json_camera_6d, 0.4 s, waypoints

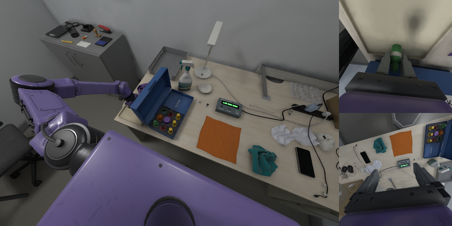R 399 -92 183, 0 47 88, -91 -37 20, 94. L -197 -19 802, 40 60 69, 46 -78 41, 31. Base. Head 25 62. Camera 747, 0 -47 -88
{"right": {"position": [0.399, -0.092, 0.183], "rotation": [-0.421, 0.801, -0.426, -0.907, -0.372, 0.196], "gripper": 0.094}, "left": {"position": [-0.197, -0.019, 0.802], "rotation": [-0.791, -0.151, 0.593, 0.461, -0.784, 0.415], "gripper": 0.031}, "base": [0.000, 0.000, 0.000], "head": [0.435, 1.082]}

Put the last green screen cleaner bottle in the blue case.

{"right": {"position": [0.399, -0.092, 0.183], "rotation": [-0.421, 0.801, -0.425, -0.907, -0.372, 0.196], "gripper": 0.094}, "left": {"position": [-0.197, -0.020, 0.801], "rotation": [-0.791, -0.151, 0.593, 0.461, -0.785, 0.415], "gripper": 0.025}, "base": [0.000, 0.000, 0.000], "head": [0.434, 1.082]}
